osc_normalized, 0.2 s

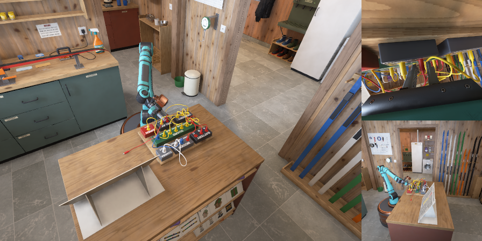R 445 99 76, 63 61 -47, -69 72 0, 23. Base. Camera 1442 -65 979, -71 20 -67, 23 97 4

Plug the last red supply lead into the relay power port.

[-0.002, -0.002, -0.003, 0.000, 0.000, 0.000, 0.57, 0.000, 0.000, 0.000]
